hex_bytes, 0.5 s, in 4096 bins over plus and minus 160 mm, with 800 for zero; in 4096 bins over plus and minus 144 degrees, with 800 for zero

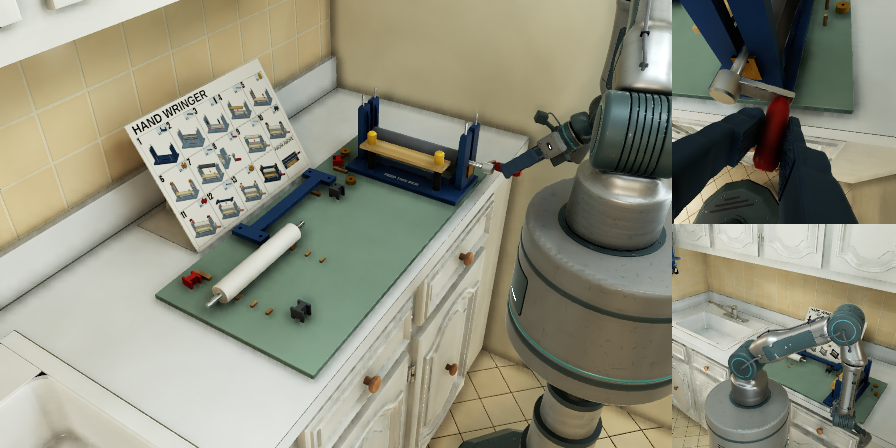R 396 792 1274, -73 66 19, 52 35 78, 20. Base. Camera 852, -1 60 80, 100 2 0

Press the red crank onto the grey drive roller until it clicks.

87A80687E800800800E64800800800
